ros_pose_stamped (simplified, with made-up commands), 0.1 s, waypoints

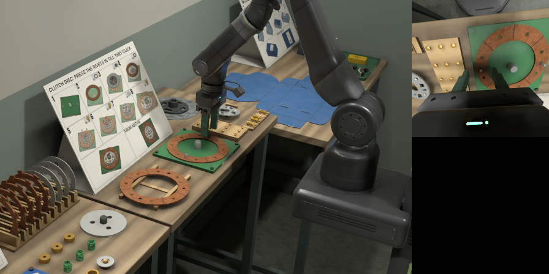R 497 -70 42, 0 0 -100, 2 100 0, 52. Base. Camera -200 1625 939, 34 -82 -45, -91 -42 7
pose: {position: {x: 0.4974, y: -0.0697, z: 0.0418}, orientation: {x: 0.011, y: 1.000, z: 0.000, w: 0.001}}
gripper: {position: 0.0522}
base: {forward: 0.0000, left: 0.0000, turn_left: 0.000}

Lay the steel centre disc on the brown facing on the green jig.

pose: {position: {x: 0.5227, y: -0.0890, z: 0.0617}, orientation: {x: 0.008, y: 1.000, z: 0.000, w: -0.002}}
base: {forward: -0.0001, left: -0.0004, turn_left: 0.000}
